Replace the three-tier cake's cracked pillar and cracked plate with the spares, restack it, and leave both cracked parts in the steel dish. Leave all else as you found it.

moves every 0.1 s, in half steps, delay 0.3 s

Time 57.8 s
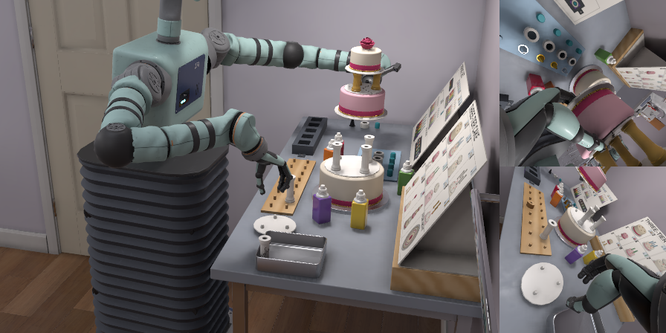C523 R511672619500600499590501543036t512515604i518564605m503564605e428627569 L586647731463472411510404526068t513499606i517418605m504418606e530629792

R526512601e595556552
R526514599
R523514592
R520516581
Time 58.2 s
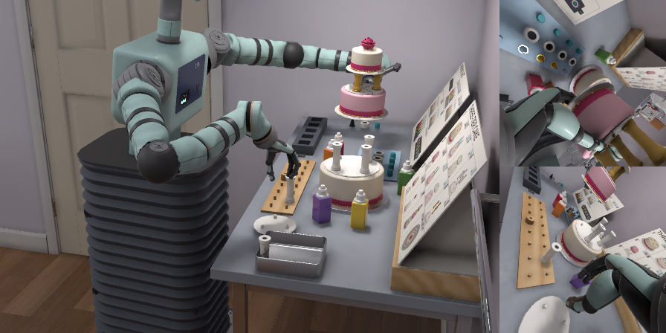C523 R518673641499600499590501543036t512515604i518564605m503564605e449638575 L586647731463472411510404526068t513499606i517418605m504418606e530629792

R513514555
R504510531 L493490496
R499504513
R496498502
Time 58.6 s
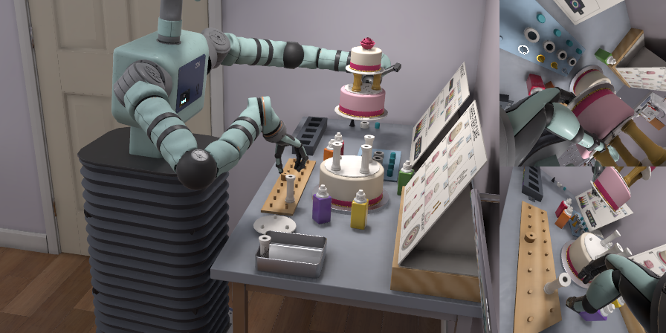C523 R524678662499600499590501543036t512515604i518564605m503564605e467647588 L586647731463472411510404526068t513499606i517418605m504418606e530629792

hold
hold
hold
hold
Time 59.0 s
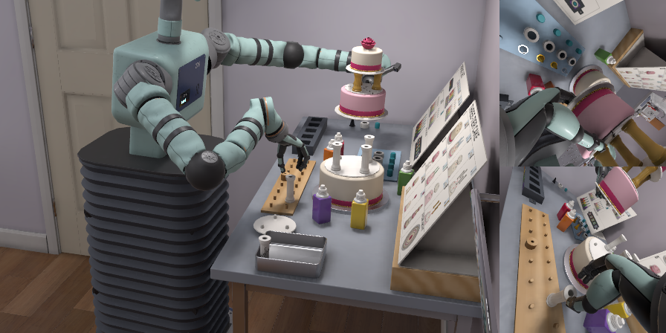C523 R525679666500600499590501543036t512515604i518564605m503564605e470649592 L586647731463472411510404526068t513499606i517418605m504418606e530629792

R497504498
R495514497
R494528499
R494538499t500503500i500497500m500497500
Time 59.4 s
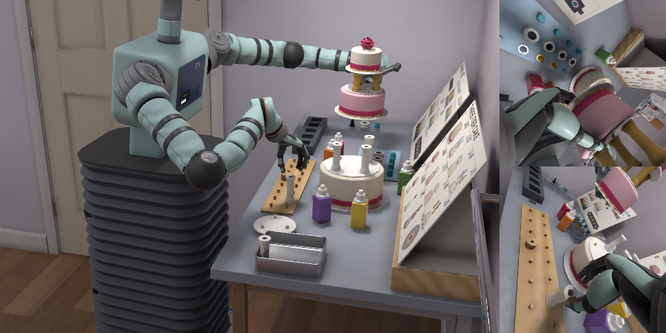C523 R525679666500600500590500543036t512515604i518564605m503564605e470649592 L586647731463472411510404526068t513499606i517418605m504418606e530629792

R496532500t500509500i500492500m500491500
R496520500t500512500i500488500m500488500
Rt500512500i500488500m500488500
Rt500502500i500497500m500499500
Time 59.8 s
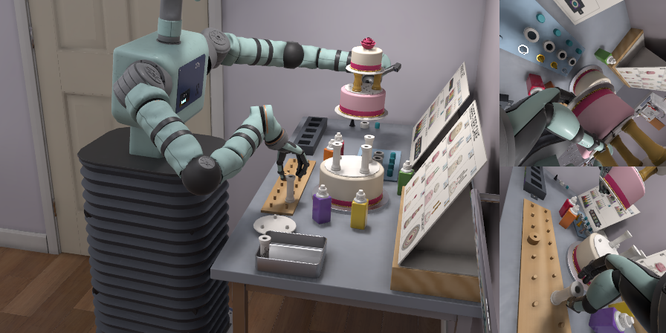C523 R525686666500600500590501543036t512515604i518564605m503564605e467653592 L586647731463472411510404526068t513499606i517418605m504418606e530629792

Rt501504499i500498499m501499499
Rt501508497i500497498m501498498
R497498498t501509497i499495498
Rt500505498i499496499m500496499
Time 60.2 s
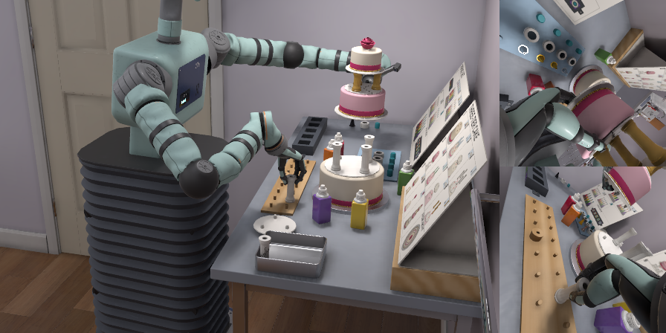C523 R525689666500600500590500543015t513525605i518552606m503553606e466655593 L586647731463472411510404526068t513499606i517418605m504418606e530629792

hold
Rt500505499
R496494500
R496484500
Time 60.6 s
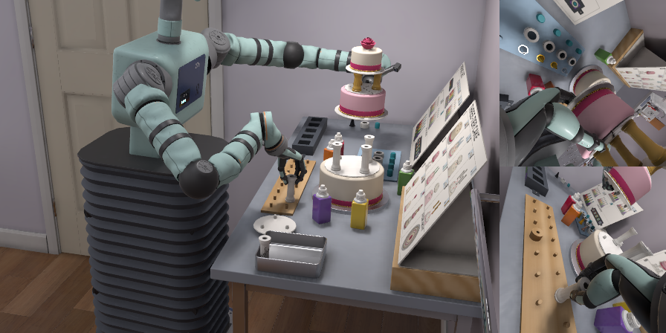C523 R525689666500600500590500543014t513526604i518552605m504554605e466655593 L586647731463472411510404526068t513499606i517418605m504418606e530629792

R497474498
R498470499501504498500
R502466504501508498500
R513456510500512500500
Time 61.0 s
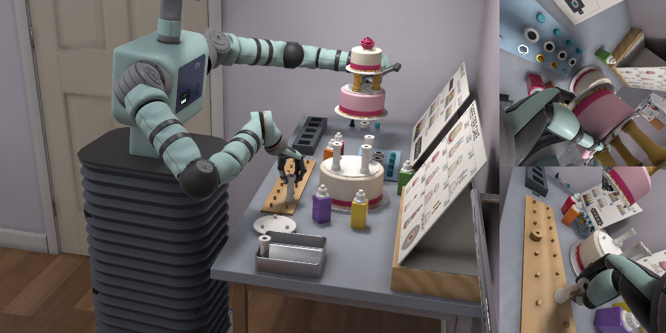C523 R525688666500600500590500543014t513526604i517552605m503553605e466654593 L586647731463472411510404526068t513499606i517418605m504418606e530629792

R524446518500518500500
R535434527500526500500
R543424534500530500500
R543426536500532500500
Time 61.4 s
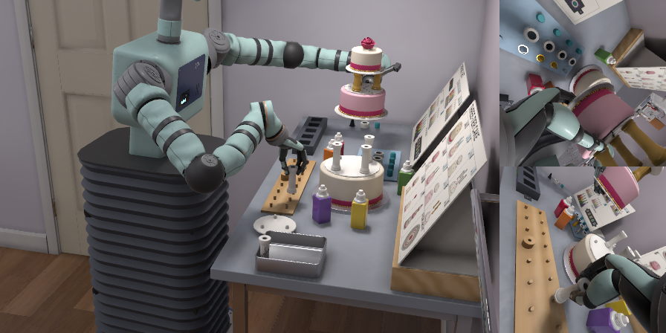C523 R527681667500600500593500538014t513526604i517552605m503553605e471651594 L586647731463472411510404526068t513499606i517418605m504418606e530629792

R543434536498534499500
R544446535499534497500
R547460534501534498500
R553474533501534498500t499508498i500497499
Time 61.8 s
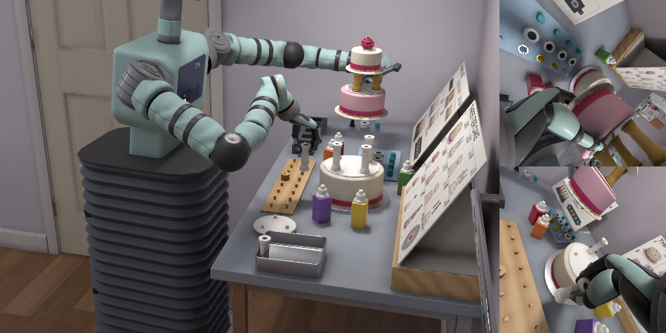C523 R536666674499600500599501516014t513526604i517552605m503553605e485640603 L586647731463472411510404526068t513499606i517418605m504418606e530629792

R559486530499534497500i500496499
R560500528499532497500t500509498m500496499
R558512524501528498500
R543514515501520498500
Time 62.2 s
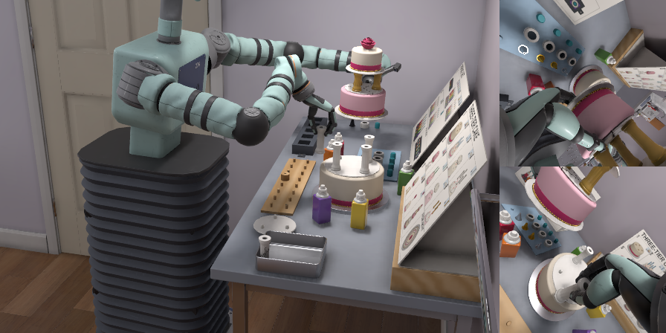C523 R548658682499600500599501490014t513526604i517552605m503553605e496630617 L586647731463472411510404526068t513499606i517418605m504418606e530629792

R523510505499514497500m500495498
R507504500500508496500
Rt500506498i500497499m500496498
Rt500505498i500498499
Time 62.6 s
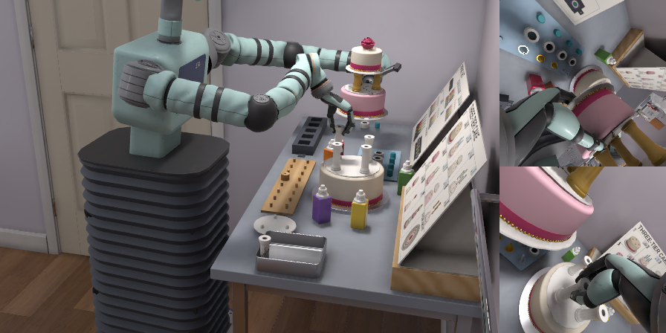C523 R561660688498600500595501469013t512526604i517552605m503553606e501627631 L586647731463472411511404526068t513499606i517418605m504418606e530629792

hold
Rm501497499
R494502499i500498500
R494512499
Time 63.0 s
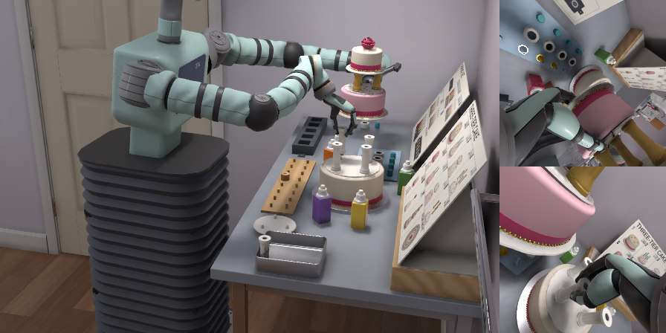C523 R563661688500600500594500466014t512526604i518552605m503553605e501628632 L586647731463472411510404526068t513499606i517418605m504418606e530629792

R494516499
R495516497
R495510497
hold
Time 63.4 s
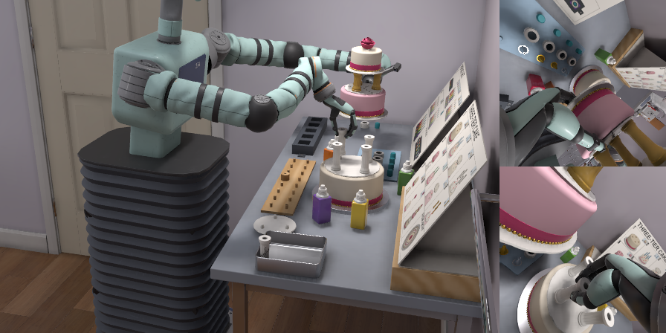C523 R563662688500600500594500466014t512526604i518552605m503553605e501629632 L586647731463472411510404526068t513499606i517418605m504418606e530629792

hold
R496496500
hold
Rt500504499i500499499m500498499
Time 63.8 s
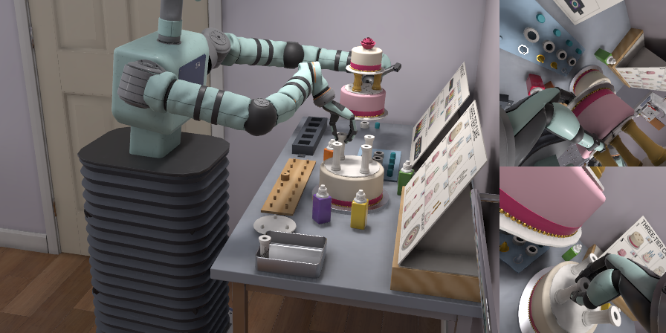C523 R563665688500600500594500466014t512526604i518552605m504553605e500630632 L586647731463472411510404526068t513499606i517418605m504418606e530629792

R495498497t500501500i500499500m500499500
R495500497t500499500i500501500m500501500
Rt500498500i500502500m500502500
R496498500t500498500i500503500m500503500
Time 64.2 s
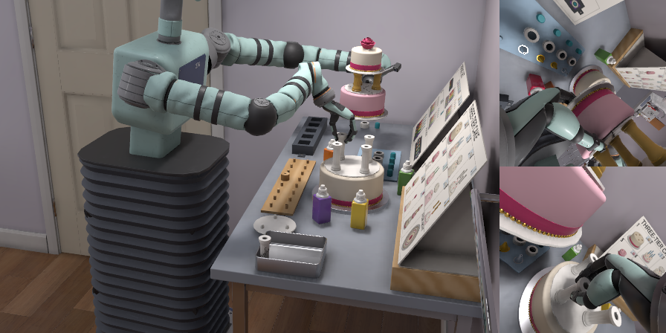C523 R563666688500600500594500466014t512526604i518552605m504553605e500630632 L586647731463472411510404526068t513499606i517418605m504418606e530629792

Rt500497500i500503500m500503500
R497496498500500500500t500493500i500508500m500507500
Rt500491500i500509500m500508500
R494492499
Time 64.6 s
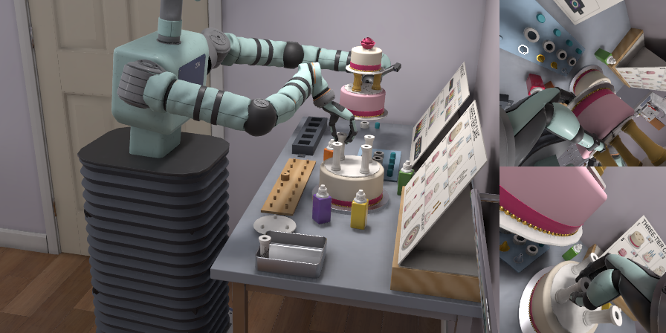C523 R563666688500600500594500466018t512524604i518554605m503555605e500631632 L586647731463472411510404526068t513499606i517418605m504418606e530629792

R494480499t501496500
R496470500
R496466500
R493464493500502500500
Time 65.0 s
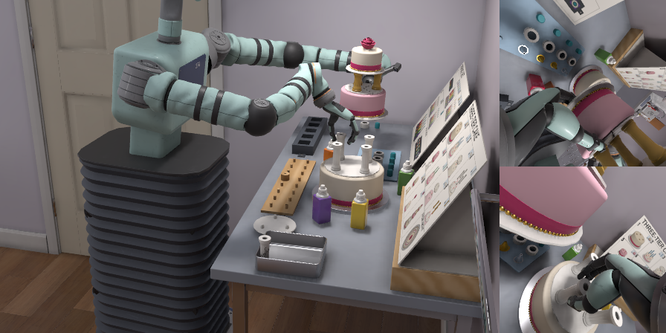C523 R563666688500600500594500466034t512516604i518562605m503563605e500631632 L586647731463472411510404526068t513499606i517418605m504418606e530629792

R488460481500504500500
R482456468500506500500 L493492493
R475444449500510500500 L490490482t501478500m500515500
R470432439500512500500 L485490467497502501500
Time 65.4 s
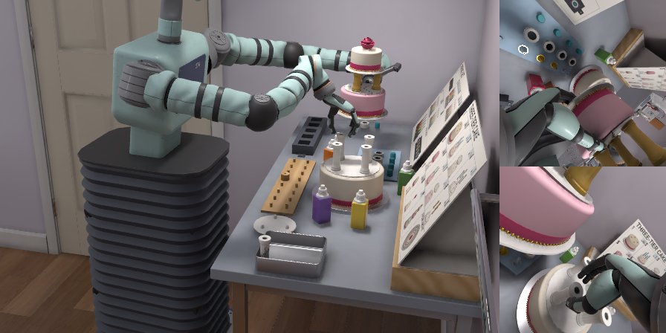C523 R562660687500600500594500465037t513515604i518564605m503564605e501627632 L586647731463472411510404526068t513499606i517418605m504418606e530629792

R465426431500514500500 L481492448496504500500
R465424428500516500500 L479492435
R466424427499516502500e481442448 L478492430494504501500
R465426428499516502500e477442453 L476492429494504501500
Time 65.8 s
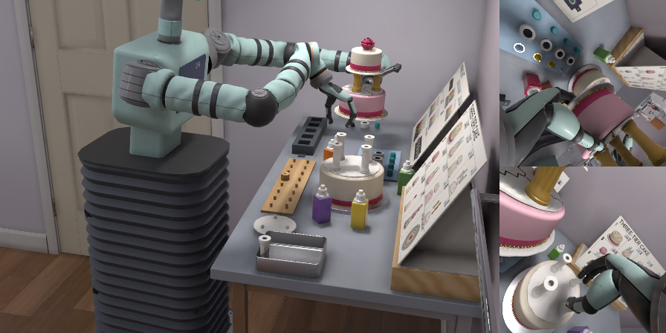C523 R558648677500600500591500459037t513515604i518564605m503564605e500621623 L585647728463472411511404526068t513499606i517418605m503418606e530629792

R467430435499514502500 L478492430496504500500
R470438446499512502500 L478492430496504500500
R477456462499508502500e476452474 L479492428
R486474477500506500500e485468486 L478494430496502500500t498477500
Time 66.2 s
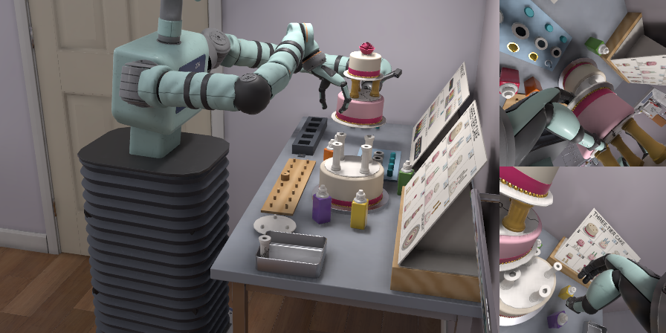C523 R551633662501600500586499449037t513515604i518564605m503564605e495608610 L581647713460471413511404526068t514499606i517418605m503418606e532632788

R492486490 L479498432
R495494497 L482500442494502501500
L485500455
L487498471
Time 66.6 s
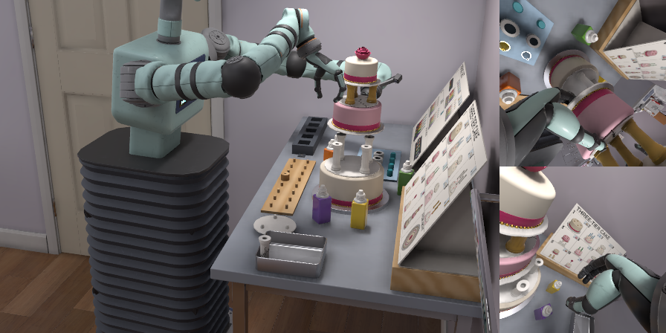C523 R547624653500600500582500443037t513515604i518564605m503564605e490597604 L577647698457471414511404527068t514499606i517418605m503418606e534635781

L490496486
hold
hold
hold
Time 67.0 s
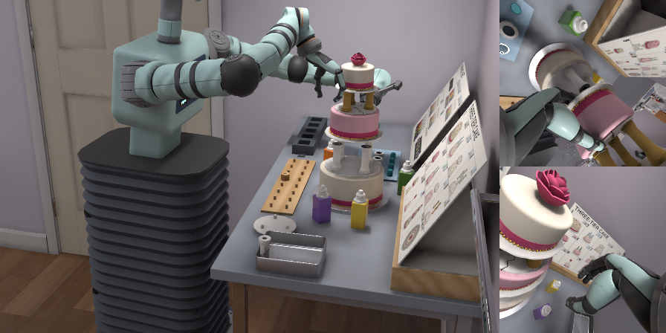C523 R547623653500600500582500443037t513515604i518564605m503564605e489596604 L575649688456471415511404527068t512499606i517418605m503418606e535637776

hold
hold
L496492500
hold
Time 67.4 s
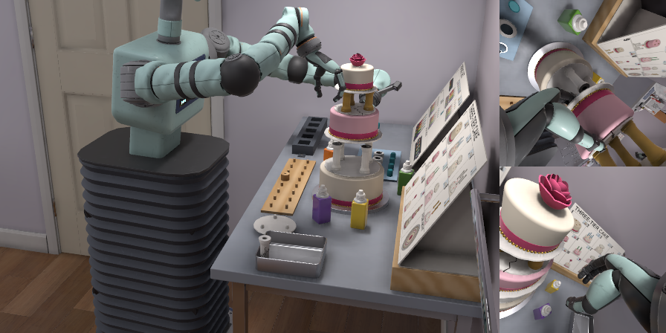C523 R547623653500600500582500443037t513515604i518564605m503564605e489596604 L575649688456471415511404527068t512499606i517418605m503418606e535637776

hold
hold
hold
L496498500497496501500
